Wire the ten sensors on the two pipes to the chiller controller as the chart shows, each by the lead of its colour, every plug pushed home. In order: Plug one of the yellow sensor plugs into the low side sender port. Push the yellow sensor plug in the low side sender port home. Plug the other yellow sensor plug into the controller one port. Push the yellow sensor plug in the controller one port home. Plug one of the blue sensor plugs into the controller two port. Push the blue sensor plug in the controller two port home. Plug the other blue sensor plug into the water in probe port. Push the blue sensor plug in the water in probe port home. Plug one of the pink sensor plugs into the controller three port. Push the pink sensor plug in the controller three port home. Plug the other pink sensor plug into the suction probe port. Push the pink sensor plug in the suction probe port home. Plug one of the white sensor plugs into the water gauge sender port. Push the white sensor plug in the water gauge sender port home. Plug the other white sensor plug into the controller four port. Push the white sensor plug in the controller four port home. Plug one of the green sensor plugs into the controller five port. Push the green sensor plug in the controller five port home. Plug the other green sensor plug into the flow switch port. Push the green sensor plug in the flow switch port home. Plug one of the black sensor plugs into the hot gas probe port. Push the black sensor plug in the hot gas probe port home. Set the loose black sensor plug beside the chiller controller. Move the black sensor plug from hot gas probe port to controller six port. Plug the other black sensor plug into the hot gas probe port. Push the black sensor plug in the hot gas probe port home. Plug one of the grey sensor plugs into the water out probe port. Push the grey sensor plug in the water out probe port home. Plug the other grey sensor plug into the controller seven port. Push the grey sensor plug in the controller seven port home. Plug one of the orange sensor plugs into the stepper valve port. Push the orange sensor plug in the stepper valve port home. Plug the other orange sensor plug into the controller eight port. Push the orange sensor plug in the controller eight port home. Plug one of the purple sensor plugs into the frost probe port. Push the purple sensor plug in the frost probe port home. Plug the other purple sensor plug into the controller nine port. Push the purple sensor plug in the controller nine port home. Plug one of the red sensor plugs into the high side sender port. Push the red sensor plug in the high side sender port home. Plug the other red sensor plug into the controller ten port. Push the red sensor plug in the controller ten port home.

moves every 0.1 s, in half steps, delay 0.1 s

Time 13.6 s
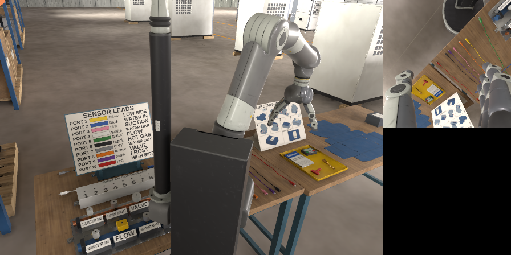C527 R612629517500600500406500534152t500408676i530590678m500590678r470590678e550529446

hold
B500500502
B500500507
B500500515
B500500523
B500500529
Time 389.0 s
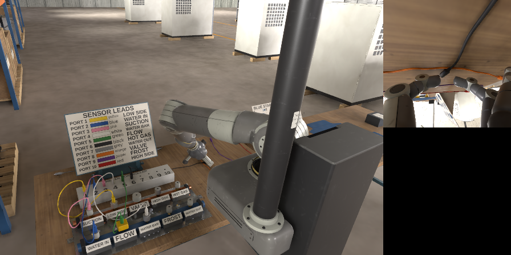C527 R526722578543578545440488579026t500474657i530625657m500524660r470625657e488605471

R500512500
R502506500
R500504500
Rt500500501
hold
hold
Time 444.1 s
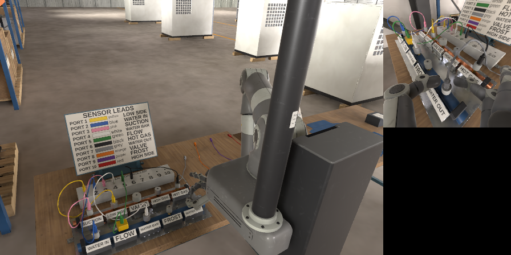C527 R501704479412545516518500598026t500474657i530621660m500523660r470620661e562582506

R514482498
R522466496i500501499r500501499
R526446496500498500500
R526428498500496500500
R521424503500490500500
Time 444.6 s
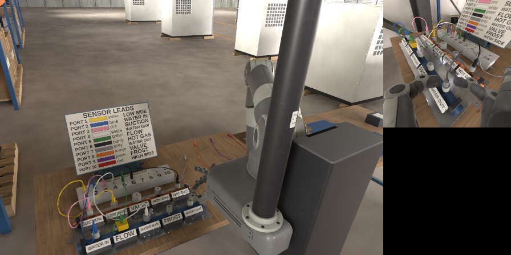C527 R507694479413546516518500598026t500474657i530624658m500523660r470624657e565573505

R512426510500482500500
R506438521500472498500
R499452531502466498500
R497466541502464498500
R496474549502462498500
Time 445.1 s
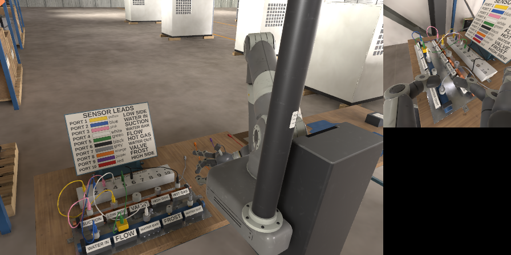C527 R509677483412548496495499600026t500474657i530624657m500523660r470624657e560548497

R495482552502460498500e461482488
R493488554502462498500e465496496
R489490557503464495500e467504499
R490494559503464495500e470510503
R492496558505464495500e472518505
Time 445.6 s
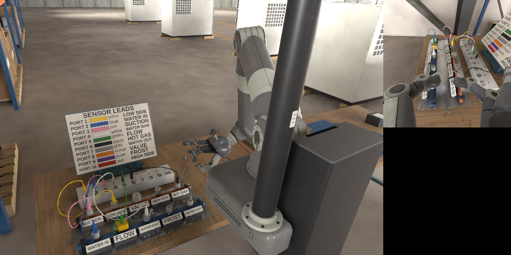C527 R508672498421551466459498591026t500474657i530624657m500523660r470624657e550543494

R490496559507464495500e473522507
R490496559507464495500e473526509
R488498561507466493500
R488500563511466492500
R488500563513466492500
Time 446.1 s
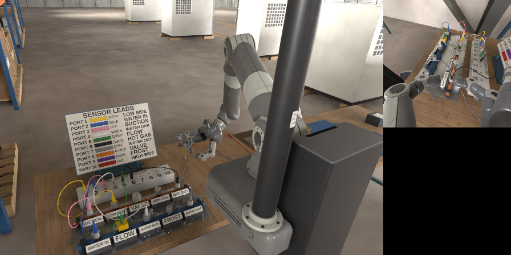C527 R505672514440558445430496571026t500474657i530624657m500523660r470624657e542550496

R489500565515468491500
R487500565517470491500
R487502565521472490500
R489504565523472490500
R489502565525474492500
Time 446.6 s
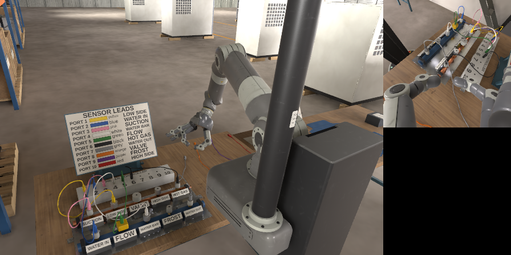C527 R503672533464572441412494546026t500474657i530624657m500523660r470624657e536559498

R489504565529476491500
R488506563531480491500
R490506561531482493500e472500489
R490506561534484494500e469494487
R492510560535488494500
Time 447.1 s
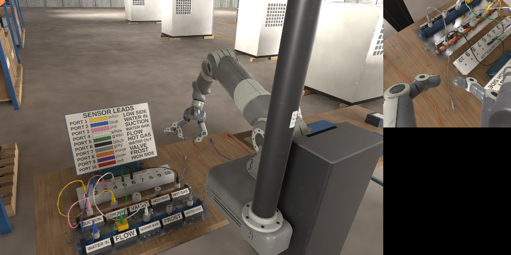C527 R500674551482588456403492524026t500474657i530624657m500523660r470624657e528563497

R492512558537490494500
R493514554540492495500
R494518550540494497500
R494522546540494497500
R495528543540496497500
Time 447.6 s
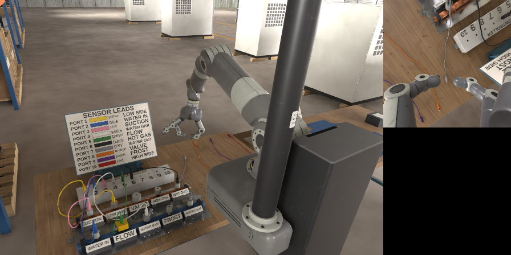C527 R498679567489599488401490512026t500474657i530624657m500523660r470624657e522559493

R496532537540498497500
R496536533540498499500
R497538529540500499500
R498544525540502499500
R500546522540502499500
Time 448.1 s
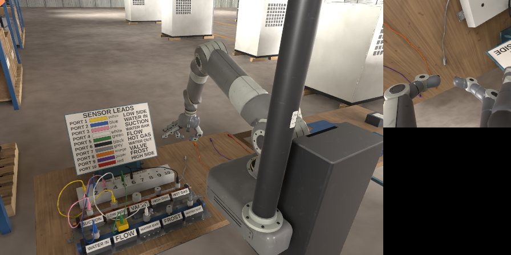C527 R496688578491597523401489507026t500474657i530624657m500523660r470624657e517556489

R499548518538502500500
R501548516538502500500
R501548516536502500500
R500548514531502501500
R502540512522502500500
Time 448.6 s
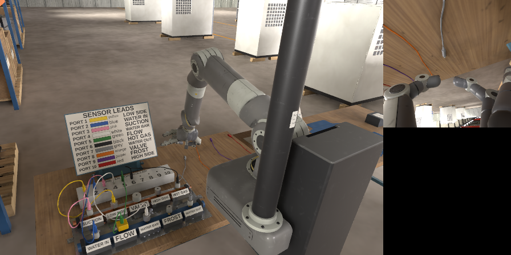C527 R495702585491582556401487504026t500474657i530624657m500523660r470624657e514565491

R503530508514502500500
R503516504508500501500
hold
hold
R502500500
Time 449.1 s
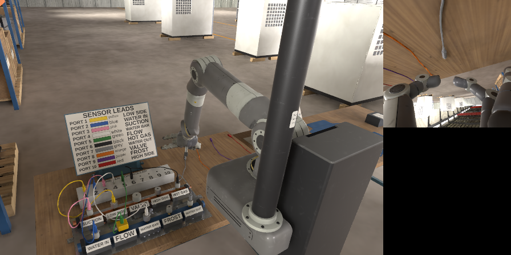C527 R495706586491578562401487503026t500474657i530624657m500523660r470624657e514569492

hold
hold
R500510500
R500522500500498500500e512520512
R500538500500494500500
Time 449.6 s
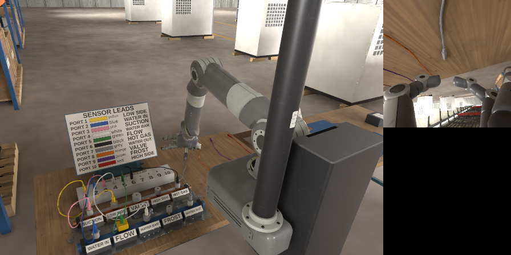C527 R495708586491578562401487503026t500474657i530624657m500523660r470624657e514570492

R500550502500490500500
R498556500500492500500
R500554500500494500500
R500544498
R502530500
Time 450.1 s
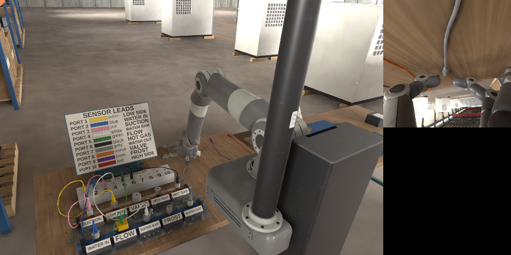C527 R495723587488578561401487497026t500474657i530624657m500523660r470624657e519583497

R500516500
R500508500
R500506498500498500500t500500501
hold
hold
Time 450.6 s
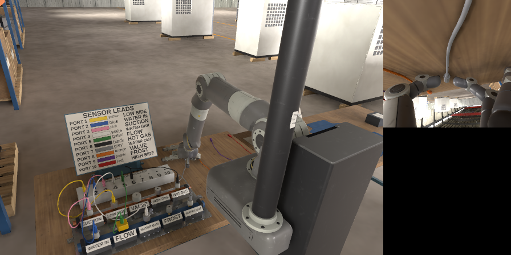C527 R495725587487578561401487496025t500475657i530624657m500523660r470624657e520585497

Rt500499502
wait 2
Rt500504501m500496500
hold
Rm500496501
Rt500503500m500496500
Rt500503500m500495500
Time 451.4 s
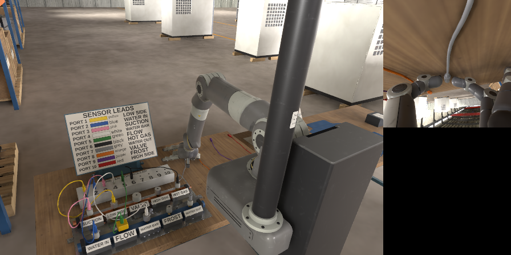C527 R496725587488578561401488496018t500478657i530624657m500520660r470624657e520585497

Rm500495500
Rt500503500m500495500
R498504498t500503501m500495500
Rt500503501m500495500
Rt500499501m500499500
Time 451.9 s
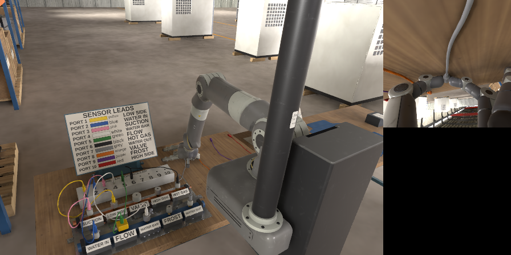C527 R495725587487578561401487496008t500482657i530624657m500513660r470624657e520585497

Rt500504497i500497503m500491494r500497503
Rt500510493i500493506m500481487r500493506
Rt500515491m500475483r500493506
Ri500492506m500476483r500492506
Rt500516491i500492506m500474483r500492506
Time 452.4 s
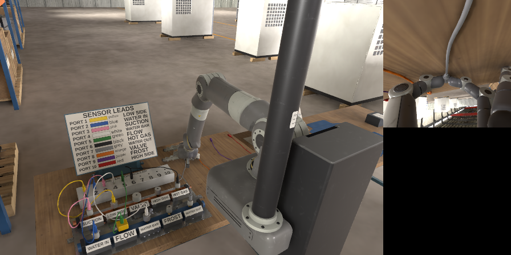C527 R495725587487578561401487496007t500482657i530620661m500512660r470619662e520585497

Rt500517490i500492506r500492506
Ri500492506m500474482r500492505
R502502498i500492506r500492505
R502498500r500492505
R502492500i500492505r500492505
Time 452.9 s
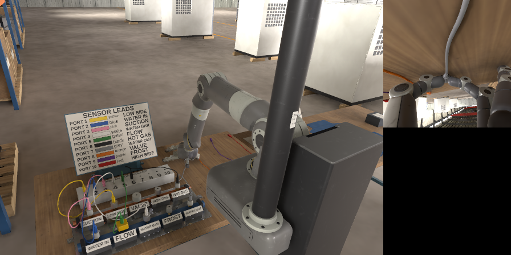C527 R495725586486578561401486496006t500483658i530616664m500512661r470607670e521585498

R502484500i500492505r500493504
R502478500i500492505r500496502
R500474500t500515491i500492505m500476483r500497501
R500470500t500512493i500492505m500480487r500496502
R500472500t500508495i500491505m500486491r500495502
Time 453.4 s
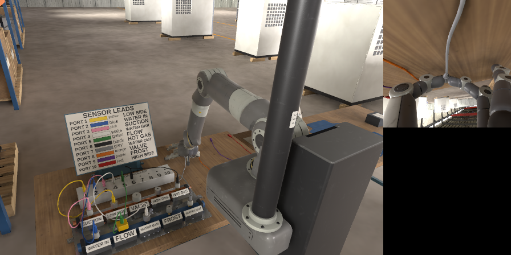C527 R495720586487578561401487496006t500483658i530605671m500512661r470599675e520581497

R500482500t500508496i500495502m500487493
R498488502i500498501
R500496500i500499500
Ri500498501m500487492
hold
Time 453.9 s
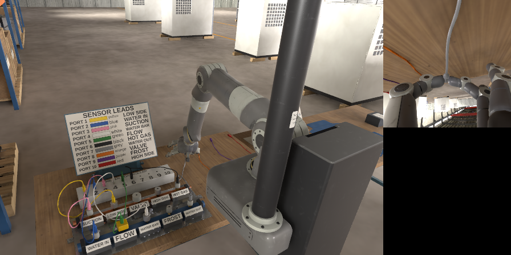C527 R495715587487578561401487496006t500483658i530597676m500512661r470594677e520576496

hold
R501488496500502500500
R501472492498502500500
R500450488494506499500
R504432485487510498500t500508495m500486491r500501499
R501412480484512499500
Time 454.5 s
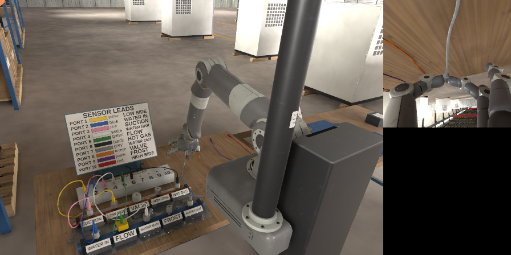C527 R495707584489580559401487499006t500482658i530595677m500512661r470594677e516566492

R502400475480516499500t500510494m500483490
R500396476476518500500t500512493m500481488
R498398474475520498500t500514492m500479486e446442434
R494396475476520500500t500515491m500476484e450452435
R491396473474520502500t500517489m500474482
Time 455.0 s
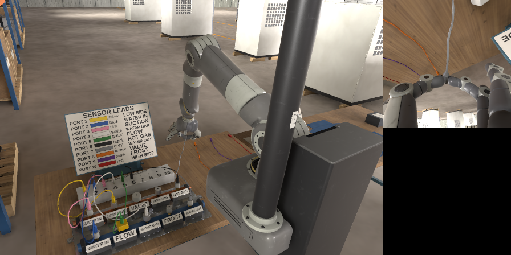C527 R496680577497590543402489517006t500483658i530595677m500512661r470595676e506546477

R493398473474520502500
R491398473476520502500
R489400471476520504500
R484400468474520504500
R479406463475520506500
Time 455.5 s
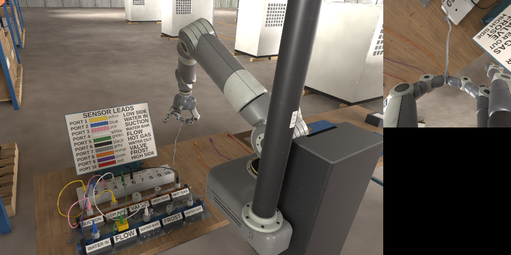C527 R493655570499597525407490535006t500483658i530595677m500512661r470595676e505536469

R473410460475520508500
R462418454475520508500e503480483
R455426449477520508500e499484482
R444438443477518510500e501484484
R437448440478518512500e502486486
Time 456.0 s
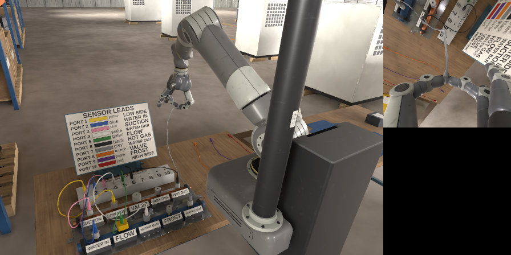C527 R483629555493600503417493555006t500483658i530595677m500512661r470595676e507528462

R432464436478520512500e497490484
R426476436478520514500e493494485
R424490434478520514500
R422502434480520516500
R424516438481520517500
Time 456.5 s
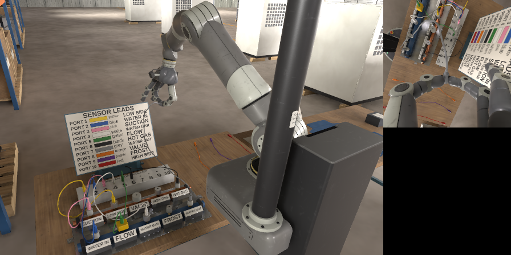C527 R465622539481597488429495570006t500483658i530595677m500512660r470595676e506525457

R429528439483520517500
R438546448483520517500
R450564458483520519500e484518503
R469582473485520521500
R485594486487520520500
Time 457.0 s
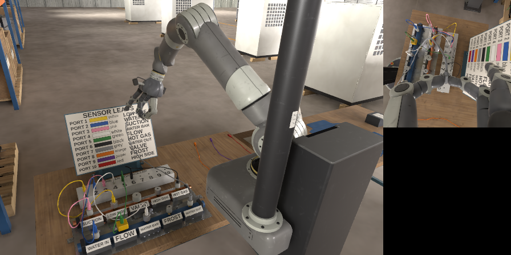C527 R446632523463590477444498583006t500483659i530595677m500512660r470595676e502527455

R498602498487522520500
R505606505487522520500
R508608509490522522500e502558557
R506608509492522522500e502564557
R504608510492522522500e506572560
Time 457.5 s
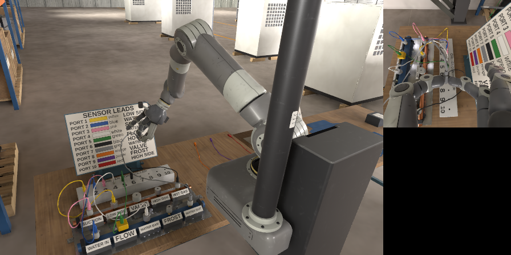C527 R444660522442578476462500592006t500483659i530595677m500512660r470595676e501540468

R500606510494522521500e510578559
R500604510495520519500e511582553
R499596508497516517500e510582545
R497578505498512513500t500517488m500475483
R497558505499508508500
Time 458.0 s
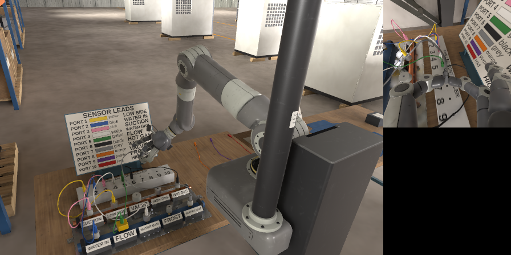C527 R443688525425564482479502598006t500482659i530595677m500512660r470595676e503562483

R501538504
R502522502
R500508500t500516489m500477485r500499501
R500502500t500513491i500498500m500482489r500497502
Rt500509493i500497501m500487493r500495502
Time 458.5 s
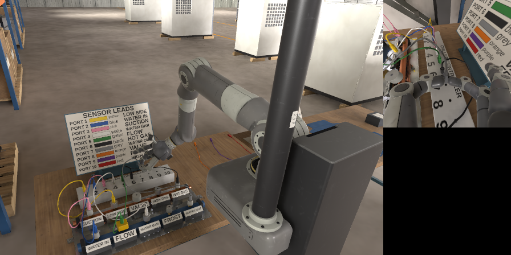C527 R442698525422561485482502598006t500483658i530595677m500512661r470595676e504570486

Rt500508494m500489494r500497501
Rr500500499
Ri500501500r500503499
hold
hold
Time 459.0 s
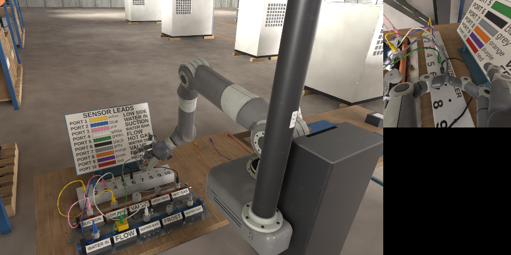C527 R442698525422561485482501598006t500483658i530594677m500512661r470593677e504570486

R500502500499500504500
R502506500499498508500
R504514501496492515500
R505518503494490521500t500509494i500501499m500487492r500501499
R505520503494490523500t500511493m500484490
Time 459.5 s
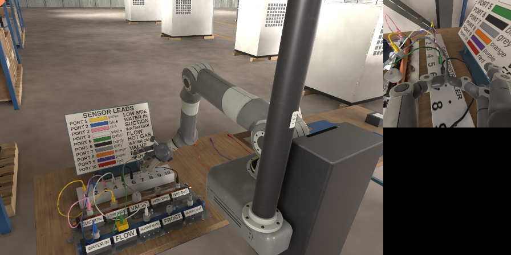C527 R442700525417552480477502597006t500483658i530594677m500512661r470594677e509579491

R504518501494490523500t500512492m500481489
R504514499495492517500t500514491m500479487
R504510499498496511500t500515490m500477485
R500504500499498506500t500516491i500499500m500475483r500500501
Rt500512493i500497501m500480487r500497502
